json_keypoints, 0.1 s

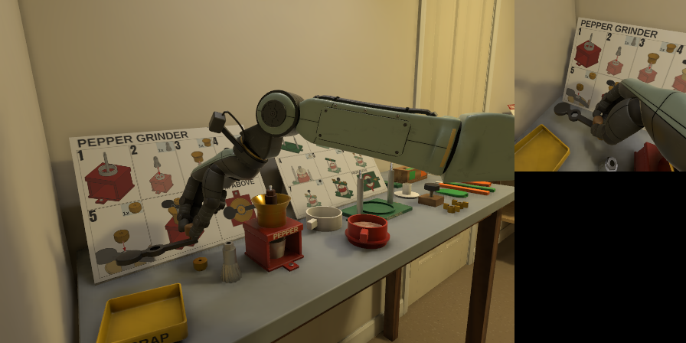R 520 302 955, -1 47 -88, 100 2 0, 12, tips 20 39 148, 30 71 150, 7 69 150, -13 52 68. Camera 40 459 1152, 83 -53 -20, -55 -84 -5
{"arm": {"points": [521.5, 245.8, 1061.2, 504.3, 301.4, 955.1, 536.0, 302.1, 955.0], "thumb": [19.9, 39.0, 148.4], "index": [30.3, 70.5, 149.8], "middle": [7.1, 69.2, 149.9], "ring": [-13.4, 52.0, 67.6]}}

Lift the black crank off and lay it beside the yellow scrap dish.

{"arm": {"points": [524.5, 269.1, 1029.2, 514.4, 325.3, 923.2, 534.4, 325.4, 923.2], "thumb": [22.0, 65.7, 138.5], "index": [28.6, 58.1, 145.4], "middle": [7.1, 56.0, 143.6], "ring": [-13.4, 51.4, 67.5]}}
